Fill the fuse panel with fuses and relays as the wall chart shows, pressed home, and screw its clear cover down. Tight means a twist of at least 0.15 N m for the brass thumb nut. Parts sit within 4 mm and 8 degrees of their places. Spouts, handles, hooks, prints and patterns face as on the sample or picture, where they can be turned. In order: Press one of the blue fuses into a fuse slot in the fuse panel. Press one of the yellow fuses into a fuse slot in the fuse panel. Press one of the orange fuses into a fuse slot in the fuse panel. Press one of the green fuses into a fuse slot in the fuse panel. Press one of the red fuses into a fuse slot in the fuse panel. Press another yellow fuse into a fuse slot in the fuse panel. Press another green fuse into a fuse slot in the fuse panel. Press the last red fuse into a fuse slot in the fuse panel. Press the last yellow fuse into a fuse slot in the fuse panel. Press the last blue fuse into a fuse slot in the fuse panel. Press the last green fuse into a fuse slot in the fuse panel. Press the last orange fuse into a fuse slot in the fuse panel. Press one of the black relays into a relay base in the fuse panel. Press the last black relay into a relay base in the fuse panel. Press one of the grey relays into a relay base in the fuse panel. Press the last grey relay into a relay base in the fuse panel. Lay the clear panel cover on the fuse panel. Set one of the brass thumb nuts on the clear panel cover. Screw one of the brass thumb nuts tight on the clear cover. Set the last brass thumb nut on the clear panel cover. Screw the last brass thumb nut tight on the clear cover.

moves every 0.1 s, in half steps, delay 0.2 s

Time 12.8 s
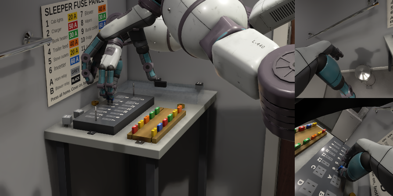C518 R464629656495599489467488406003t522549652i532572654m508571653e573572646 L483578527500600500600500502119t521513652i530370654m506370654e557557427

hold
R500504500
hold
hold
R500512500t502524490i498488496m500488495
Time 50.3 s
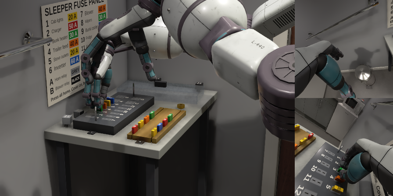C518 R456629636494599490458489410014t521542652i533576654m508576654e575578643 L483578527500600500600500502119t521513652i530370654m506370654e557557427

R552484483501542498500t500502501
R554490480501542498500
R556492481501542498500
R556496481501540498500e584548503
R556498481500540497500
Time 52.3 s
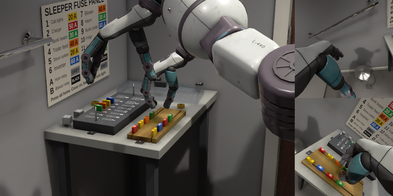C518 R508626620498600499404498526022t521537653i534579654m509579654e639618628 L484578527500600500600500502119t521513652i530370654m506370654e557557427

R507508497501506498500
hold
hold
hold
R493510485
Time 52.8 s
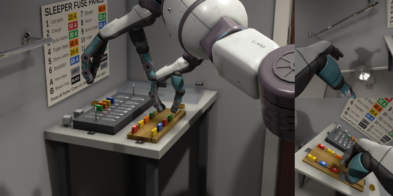C518 R513628618499600500408499539022t521537653i534579654m509579654e643621622 L484578527500600500600500502119t521513652i530370654m506370654e557557427

R489518475
R488526472
R492528480t500502500i500499500m500499500
R495528489i500501500m499500500
R498524496t501508498i499498499m499497499
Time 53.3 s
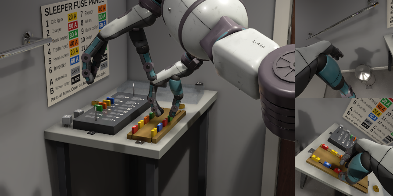C518 R511631615499600500408499539022t521537653i534579654m509579654e642621619 L484578527500600500600500502119t521513652i530370654m506370654e557557427

R500514500t500501500i500500501m500499500
Rt500501500i500501500
Rt501508498i500497499m500497499
Rt500499500i500498500m500499500
Rt499501501i500497501m500497501
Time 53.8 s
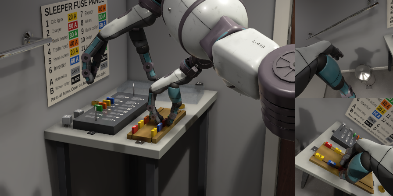C518 R510636613499600500408499539017t522541653i533578654m509578654e643622618 L484578527500600500600500502119t521513652i530370654m506370654e557557427

Rt499500501i500498501m500497501
Ri500495500m500495500
Rt500504500i500494500m500495500
Rt500504500i500494500m500495500
Rt500499500i500499500m500498500
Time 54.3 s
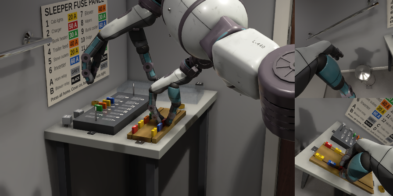C518 R510636613499600500408499539009t521544653i533574655m509573655e643622618 L484578527500600500600500502119t521513652i530370654m506370654e557557427

Rt501509497i499496498m500496498
Rt502519493i498492496m499493495
Rt503526490i498488495m499489494
hold
hold
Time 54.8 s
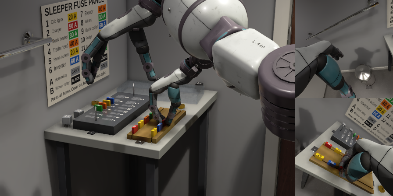C518 R510636613499600500408499539003t521546653i533570654m509569654e643622618 L484578527500600500600500502119t521513652i530370654m506370654e557557427

R497484500
R494468501500496500500
R482458504500484500500
R471462509500470500500
R458468514500462500500
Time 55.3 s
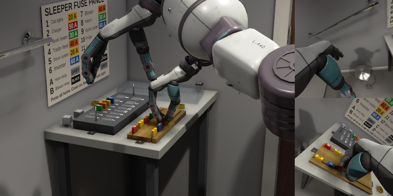C518 R510633613499600500408499538002t521547653i534570654m509570654e641622619 L484578527500600500600500502119t521513652i530370654m506370654e557557427

R454476516499460502500
R450482516499460502500
R451484514499458502500
R448484514499458502500
R448488517499460502500
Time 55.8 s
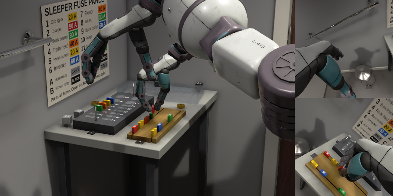C518 R500626616499600501400499509002t521547653i534570654m509570654e632615632 L484578527500600500600500502119t521513652i530370654m506370654e557557427

R446492518498460503500
R447494516498460503500
R447494516498460503500
R447494516498460503500
R446496518497460500500
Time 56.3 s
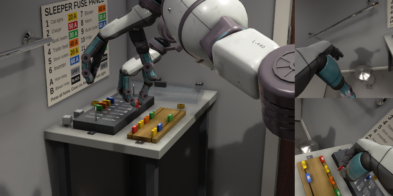C518 R487623620497600500404497473002t521547653i534570654m509570654e619606643 L484578527500600500600500502119t521513652i530370654m506370654e557557427

R446498518497460500500
R445498515499460502500
R448500514498460503500
R447498516499460502500e425462491
R447500516499460502500
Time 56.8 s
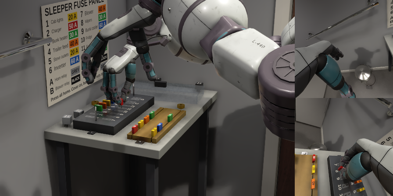C518 R473622624497600498419496442002t521547653i534570654m509570654e603596648 L484578527500600500600500502119t521513652i530370654m506370654e557557427

R445502515499460502500
R447506516499460502500
R448508514499460502500
R453514513500464500500
R469520510500476500500
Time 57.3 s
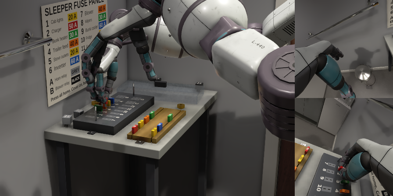C518 R460622627496600495444494417002t521547653i534570654m509570654e583585645 L484578527500600500600500502119t521513652i530370654m506370654e557557427

R485524504500488500500
R496520502
hold
hold
hold
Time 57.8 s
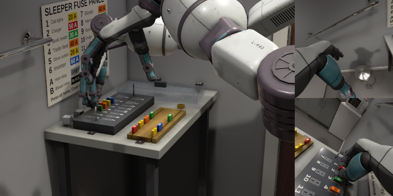C518 R453627629497600494461493408002t521547653i534570654m509570654e570575639 L483578527500600500600500502119t521513652i530370654m506370654e557557427

hold
hold
R500506500500498503500
R502510501502496504500
R502512501
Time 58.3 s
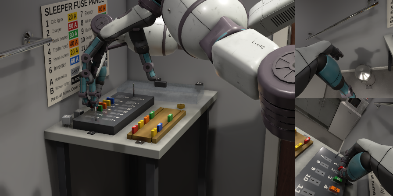C518 R453627629497600494461494408002t521547653i534570654m509570654e570575639 L484578527500600500600500502119t521513652i530370654m506370654e557557427

R500510500
R500514500
R500516500
R500512500
hold
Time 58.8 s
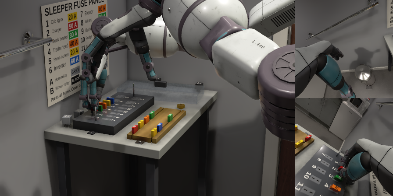C518 R453630629495600495463494407002t521547653i534570654m509570654e570576639 L484578527500600500600500502119t521513652i530370654m506370654e557557427

hold
R500512500t504527489i497487495m499488494
R498520499t504529487i497486494m499486493
R498526499
R498526499t504529487i497485494m498486493
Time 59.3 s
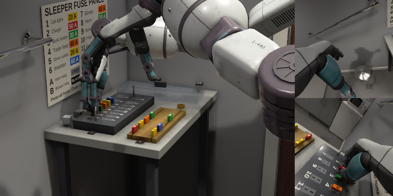C518 R453631630495600495463494407002t522547652i534570654m509570654e570576639 L484578527500600500600500502119t521513652i530370654m506370654e557557427

R500524500
R500524500500500500500
hold
hold
hold
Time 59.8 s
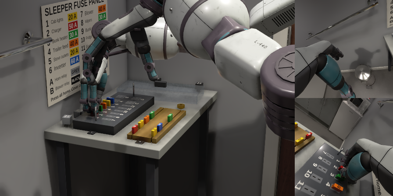C518 R453632629495600495462494408002t522548652i533570654m510570654e570575638 L484578527500600500600500502119t521513652i530370654m506370654e557557427

R500512500t503527489i498486495m498487494
R500504500t502520493i498490497m499490496
R500502500t501507498i499496499m500497499
Rt501500500i499500500m501500500
Ri500501500m500501500
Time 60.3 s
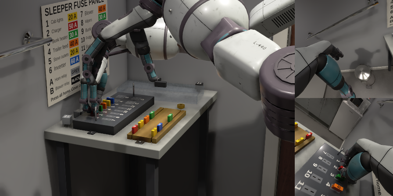C518 R453632629495600496463494407002t521547652i534570654m509570654e570576638 L484578527500600500600500502119t521513652i530370654m506370654e557558427

Rt500499499
Ri500501499m500501499
Rt500496499i500503499m500503499
Rt500495500i500504499m500504499
Rt500494500i500503500m500503500
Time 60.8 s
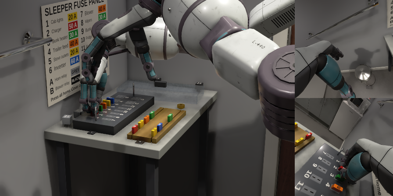C518 R453632629495600496463494407005t521546652i533572654m510571654e570576638 L484577527500600500600500502119t521513652i530370654m506370654e557557427

Rt500494501
R501500506
R501484506t500494501
R504468505499502502500t500491502i500502501m500503501
R513458502499514502500t500489502i500503501m500504501
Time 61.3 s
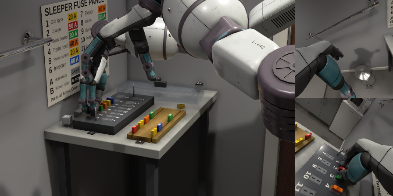C518 R452632629495600496463495407011t522544651i533575654m510575653e570576638 L484578527500600500600500502119t521513652i530370654m506370654e557557427

R525468493500528500500t500490502
R534478487500538497500t500498501
R536484484500542497500t500503500m499501500
R539490484500542500500i500501500
R540494485500542500500
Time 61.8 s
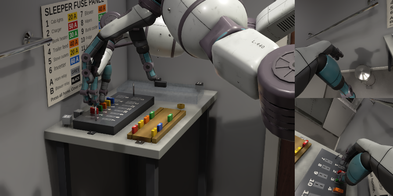C518 R456624628495600497448495415026t521532654i533578655m510579654e580583643 L484578527500600500600500502119t521513652i530370654m506370654e557557427

R540496485498542499500
R538496485498542499500t500501500
R539500484501542498500
R540502482501542498500
R540502482500542497500
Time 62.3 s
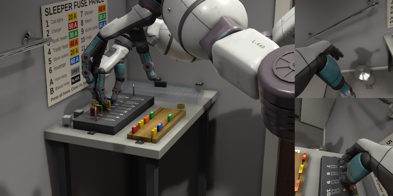C518 R466622625495600499420495440023t522536653i533579655m509579654e597594647 L484577527500600500600500502119t521513652i530370654m506370654e557557427

R539504484500542497500
R539504484500540497500e544536473
R539504486501540498500
R540506485501542498500
R539510484500542497500
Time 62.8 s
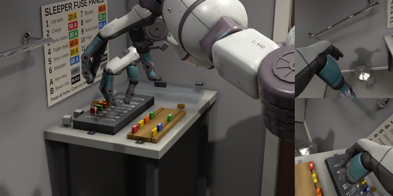C518 R476622621496600500404496473022t522537653i533579655m509579654e610603643 L484578527500600500600500502119t521513652i530370654m506370654e557557427

R539512484500542497500
R538510485501542498500
R536514484501542498500
R536518484501540496500
R532522486501538496500
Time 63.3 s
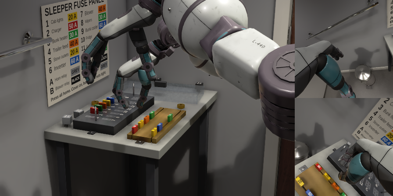C518 R486624617497600500400497510022t522537653i533579655m509579654e620611634 L484578527500600500600500502119t521513652i530370654m506370654e557557427

R525520489500534497500
R513514492501520498500
R505508496
R500502500501500498500
R500502500
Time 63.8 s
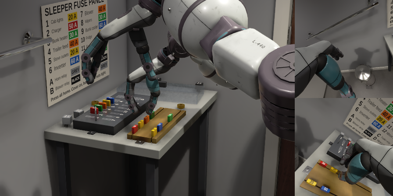C518 R493628614499600499408499539022t522537653i533579655m509580654e624617623 L484578527500600500600500502119t521513652i530370654m506370654e557557427

hold
hold
hold
R500502500
hold
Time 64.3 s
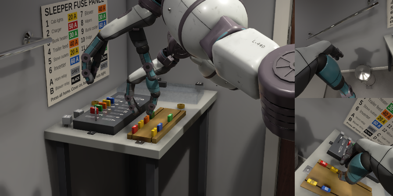C518 R493628614499600500408499539022t522537653i533579655m509580654e624617623 L484578527500600500600500502119t521513652i530370654m506370654e557557427

hold
hold
R495508487
R490518476
R488526472
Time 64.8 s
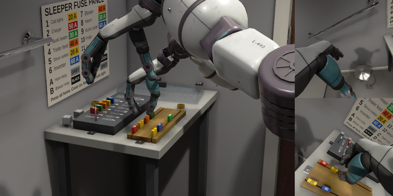C518 R493629614499600500408499539022t522537653i533579655m509580654e624617623 L484578527500600500600500502119t521513652i530370654m506370654e557557427

R491526481t500502500i500498500m500498500
R495526489i500499500m500499500
R498524496t500511497i500495498m500496498
R501516498t499502500i500498500m500498500
Rt500506498i500497499m500497499
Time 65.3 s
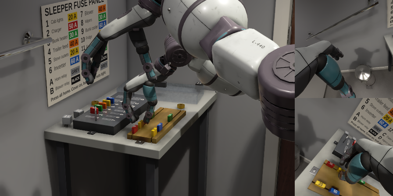C518 R491634609499600500408500539020t522538653i533578655m509578654e623618619 L483578527500600500600500502119t521513652i530370654m506370654e557557427

Rt501510497i499495499m500495499
Rt500499501i500499501m500499501
Rt499493502i501502501
Rt500502499i500499499m500499499
Rt502517494i499492497m500491496
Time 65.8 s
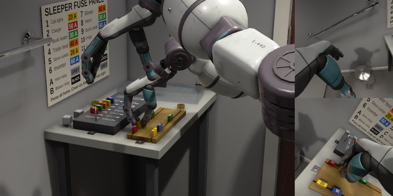C518 R491636609499600500408499539007t522547651i533573654m509574654e624619619 L484578527500600500600500502119t521513652i530370654m506370654e557557427

Rt503524491i498488496m499488495
Rt500496501i500502501m500502501
Rt500505498i500498499m500498499
Rt502515495i499493497m500494497
Rt502519493i499491497m499491496
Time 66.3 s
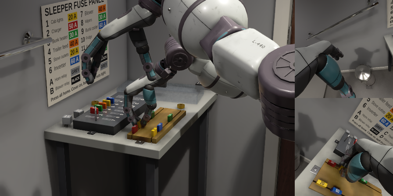C518 R491636609499600500408499539004t522547651i533572654m509572653e624619619 L484578527500600500600500502119t521513652i530370654m506370654e557557427

Rm499491496
Ri498491497
Rt502518494i498490497
hold
hold
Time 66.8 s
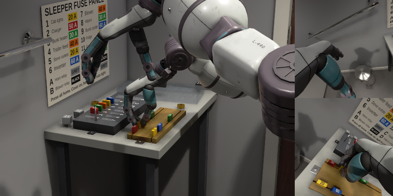C518 R491636609499600500408499539003t522548651i533572653m509572653e624619619 L484578527500600500600500502119t521513652i530370654m506370654e557557427

hold
R499500502
hold
hold
R499500502
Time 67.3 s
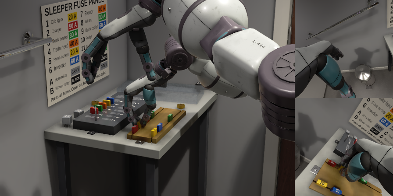C518 R491636609499600500408499539003t522549652i533572654m509572653e624619619 L484578527500600500600500502119t521513652i530370654m506370654e557557427

hold
hold
R499482502
R496466502502498501500
R490456503500484503500
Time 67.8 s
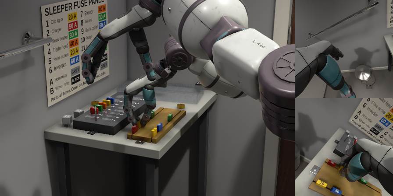C518 R491636609499600500408500539003t522549652i533572654m509572653e624619619 L484578527500600500600500502119t521513652i530370654m506370654e557557427

R485464504500470503500
R477466508500462503500
R472468512500460503500
R468472514499460502500
R465478514499458502500
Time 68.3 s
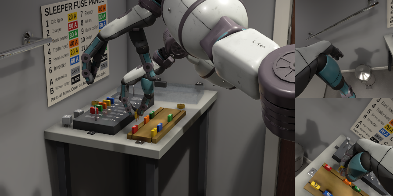C518 R488627610497600501403497523003t522549652i533572654m509572653e621615626 L484578527500600500600500502119t521513652i530370654m506370654e557557427

R462480512498458503500
R462484515498460503500
R461486516498460503500
R460488515498460503500
R460492515498458503500
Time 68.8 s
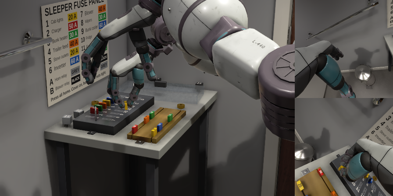C518 R479621613496600500401496488003t522549652i533572654m509572653e613607638 L484578527500600500600500502119t521513652i530370654m506370654e557557427

R460494515498458503500
R458496517498460503500
R458496517498460503500
R458500517498460503500
R458502514496460502500
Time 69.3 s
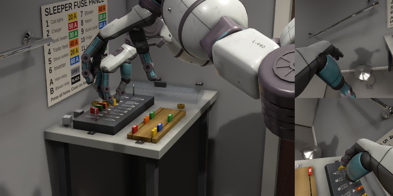C518 R469619617494600498412493454003t522549652i533572654m509572653e602598645 L484578527500600500600500502119t521513652i530370654m506370654e557557427

R458504514496460502500
R458504514498460503500t501518493
R461510514499460502500
R462512515499460502500
R463518513497460500500
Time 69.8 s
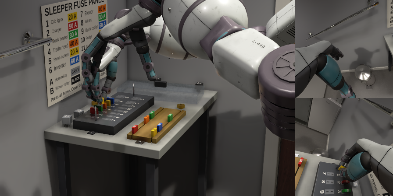C518 R459620620493600493434490426003t522549651i533572654m509572653e587588645 L484578527500600500600500502119t521513652i530370654m506370654e557557427

R468522514499464502500
R478528507499476502500
R489530505500488500500
R499520502
hold
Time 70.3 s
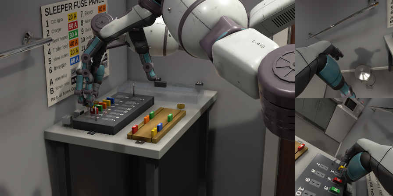C518 R450625623494599489460488409003t522549651i533572654m509572653e570575639 L483578527500600500600500502119t521513652i530370654m506370654e557557427

hold
R500500500
hold
R498504499500502500500
R500506500498504499500
